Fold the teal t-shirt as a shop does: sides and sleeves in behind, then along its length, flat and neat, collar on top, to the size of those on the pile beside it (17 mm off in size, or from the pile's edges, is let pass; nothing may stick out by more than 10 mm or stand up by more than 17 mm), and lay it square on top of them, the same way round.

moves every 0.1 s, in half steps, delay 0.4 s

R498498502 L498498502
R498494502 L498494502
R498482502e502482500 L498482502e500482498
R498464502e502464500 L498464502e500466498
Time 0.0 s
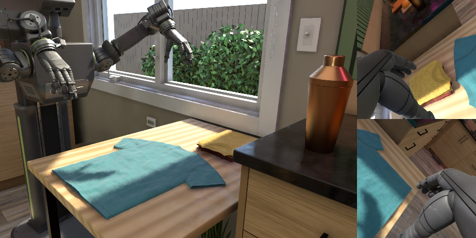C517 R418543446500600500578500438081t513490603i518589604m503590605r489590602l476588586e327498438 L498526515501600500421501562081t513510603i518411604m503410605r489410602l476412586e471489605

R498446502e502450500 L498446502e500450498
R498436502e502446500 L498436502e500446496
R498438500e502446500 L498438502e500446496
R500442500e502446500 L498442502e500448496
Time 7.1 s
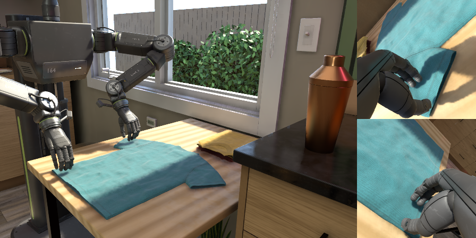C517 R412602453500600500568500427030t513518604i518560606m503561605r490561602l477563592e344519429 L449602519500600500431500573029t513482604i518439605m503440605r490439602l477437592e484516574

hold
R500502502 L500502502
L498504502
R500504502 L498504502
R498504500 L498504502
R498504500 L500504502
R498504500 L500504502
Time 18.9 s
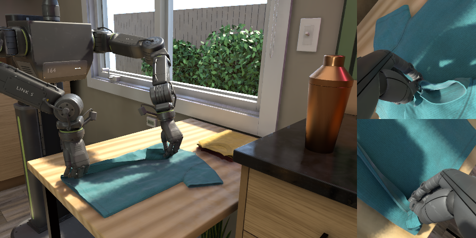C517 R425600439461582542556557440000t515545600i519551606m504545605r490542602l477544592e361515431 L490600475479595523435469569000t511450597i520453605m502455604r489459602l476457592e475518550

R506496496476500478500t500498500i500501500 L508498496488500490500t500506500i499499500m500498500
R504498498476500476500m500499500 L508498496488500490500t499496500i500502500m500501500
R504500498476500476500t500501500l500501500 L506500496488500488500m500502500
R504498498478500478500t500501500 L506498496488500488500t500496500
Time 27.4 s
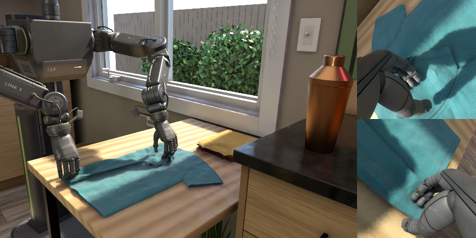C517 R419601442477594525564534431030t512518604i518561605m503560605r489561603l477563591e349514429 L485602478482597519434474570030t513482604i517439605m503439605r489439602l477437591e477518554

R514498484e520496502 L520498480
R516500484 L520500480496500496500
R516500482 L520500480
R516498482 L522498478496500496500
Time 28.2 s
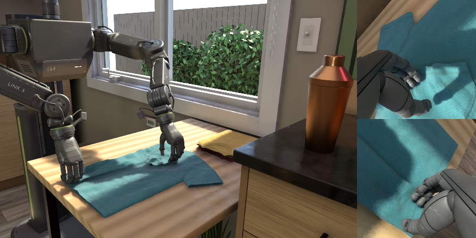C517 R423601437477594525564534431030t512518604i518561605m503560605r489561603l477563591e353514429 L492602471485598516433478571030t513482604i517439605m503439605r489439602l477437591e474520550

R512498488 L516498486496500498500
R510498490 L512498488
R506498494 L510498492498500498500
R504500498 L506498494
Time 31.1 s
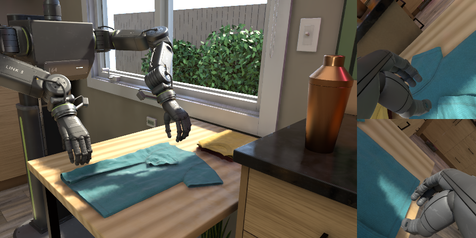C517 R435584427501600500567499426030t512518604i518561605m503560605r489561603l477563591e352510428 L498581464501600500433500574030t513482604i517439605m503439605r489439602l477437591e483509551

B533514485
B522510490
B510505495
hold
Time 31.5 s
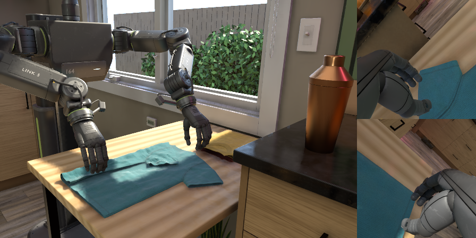C517 R448585417500600500563500422030t512518604i518561605m503560605r489561603l477563591e364510423 L514583450500600500437500578030t513482604i517439605m503439605r489439602l477437591e502508539

hold
hold
hold
hold
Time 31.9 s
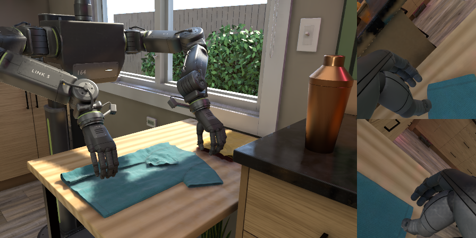C517 R455585411500600500560500420030t512518604i518561605m503560605r489561603l477563591e371509420 L522583443500600500439500580030t513482604i517439605m503439605r489439602l477437591e513508532

hold
R498496504
hold
hold
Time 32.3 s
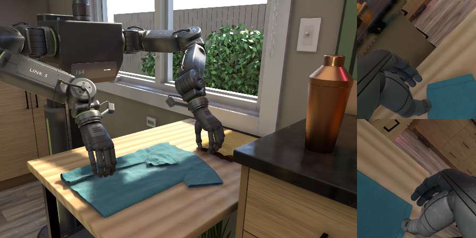C517 R454584412500600500560500420030t512518604i518561605m503560605r489561603l477563591e371510420 L520582443500600500440500580030t513482604i517439605m503439605r489439602l477437591e512508532

hold
R502500500 L500502502
R502502498 L502504500
R502506494500498500500 L502508498500498500500
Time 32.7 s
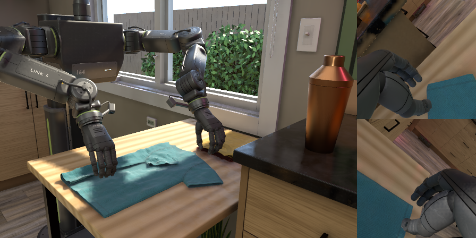C517 R454584412500600500560500420030t512518604i518561605m503560605r489561603l477563591e371510420 L521582443500600500440500580030t513482604i517439605m503439605r489439602l477437591e512508532

R504512492 L504514496
R506518488500496500500 L504520494500496500500
R508522484500496500500 L506526492500496500500
R508526482500494500500 L508532490500494500500
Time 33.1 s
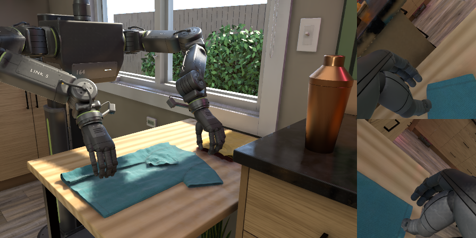C517 R454585411500600500560500420030t512518604i518561605m503560605r489561603l477563591e371510420 L521583443500600500440500580030t513482604i517439605m503439605r489439602l477437591e512509532

R510528482500494500500 L508536490498494500500
R508532484498494500500 L506538490498494500500
R506534486498494500500 L506538492498494500500
R506534488500494500500 L504538494500494500500
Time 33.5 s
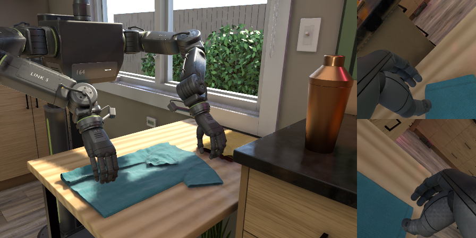C517 R455588409500600500562500421030t512518604i518561605m503560605r489561603l477563591e372511420 L522586442500600501438500579030t513482604i517439605m503439605r489439602l477437591e511511530

R504534490500494500500 L504538496
R504532494 L502536498500496498500
R502532498500496500500 L500532500498496498500
R502526500500496500500e514512502 L500528502498494500500
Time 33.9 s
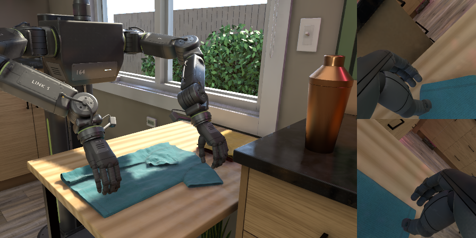C517 R457593406500600500565500424030t512518604i518561605m503560605r489561603l477563591e374514420 L523593439500600500435500576030t513482604i517439605m503439605r489439602l477437591e508517527

R500522500e514508502 L500524502e490530496
R500516500 L500518502
R500510502498498500500 L500512502500498500500
hold
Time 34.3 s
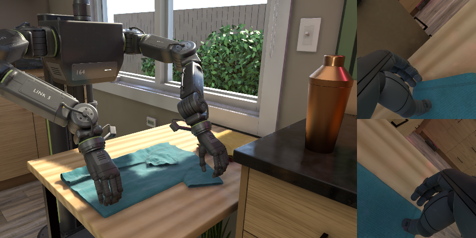C517 R458599404500600500567500426030t512518604i518561605m503560605r489561603l477563591e376517421 L524599438500600500433500574030t513482604i517439605m503439605r489439602l477437591e506522524

hold
hold
R500500502
L500500504
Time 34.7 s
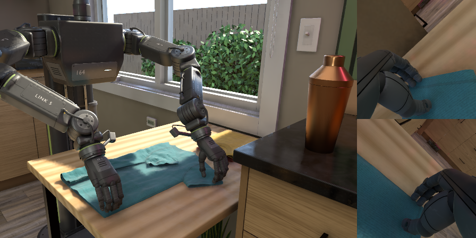C517 R458603404500600500568500427030t512518604i518561605m503560605r489561603l477563591e378518421 L524603438500600500432500573030t513482604i517439605m503439605r489439602l477437591e505526524

R500502502 L498502504
R500502502 L498504504
R500504502 L498504504
R500504502 L500504504
R500504504 L500504504
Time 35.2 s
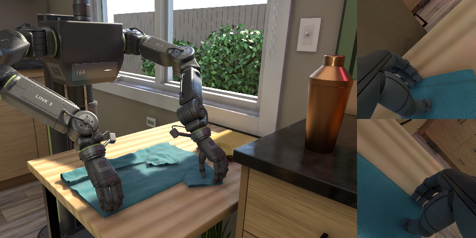C517 R458603404500600500568500427030t512518604i518561605m503560605r489561603l477563591e378518421 L524603438500600500431500573030t513482604i517439605m503439605r489439602l477437591e504526524

R500504504 Li501500500
hold
R500502502
hold
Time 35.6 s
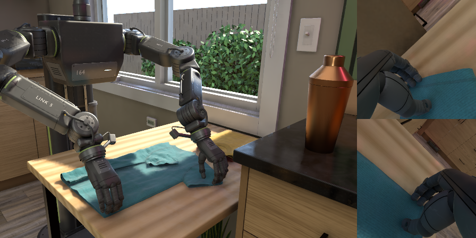C517 R458604404500600500568500427030t512518604i518561605m503560605r489561603l477563591e378519421 L524604438500600500431500573030t513482604i517439605m503439605r489439602l477437591e504526524

Rm500501500
hold
Rt501500501
Rt501501500r500497500l500498500
R500504502t501507499i500497500m500498500r500495500l500495500
Rt501513497i500494499m500496499r500495500l500495500 L498504502
Lt499500501
Rt501510498i500495499m500497500r500497500l500497500 Lt500498500i500502500m500502500r500502500l500502500
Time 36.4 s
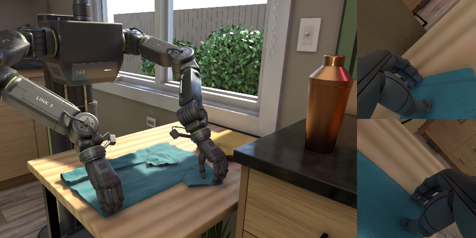C517 R458604404500600500568500427030t512518604i518561605m503561605r489561603l477563591e378519421 L524604438500600499431500573030t513482604i518439605m503439605r489439602l477437591e504527524

R498502504t501508498i500495499m500497500r500497500l500497500 L498506506t500494499r500506500l500506500
R494502506t501507498i500495499m500497500 L496506508t501486497i500507499m500504499r500506500l500507500
R494504508t501507498i500495499m500496500r500497500l500497500 L494504510t502482495i499509498m500505499r500505500
R494504508t500506499i500495500m500497500r500497500l500497500 L494504510t501485496i499509498
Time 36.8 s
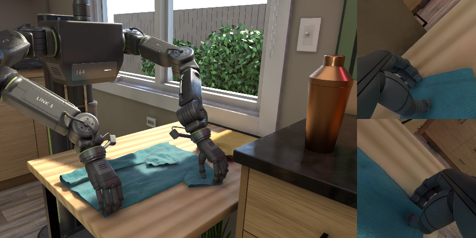C517 R458605404500600500568500427016t513529602i518556604m504557604r489556602l477558592e378519421 L524604438500600499431500573030t513482605i518440605m503440605r489439602l477437591e504527524

R494502508t500505499m500497500 L494504508t501490497i500507499m500504500r500503500l500502500
R492504508t500505499i499495499m500497500r500497500l500497500 L494502508m500504500r500503500l500503500
R492504508t500505498i499494499m500497500r500497500l500497500 L494504508i500504500r500503500l500503500
R492504508t500506498m500496500l500497500 L494504510t500496499i500504499m500503500r500503500l500504500
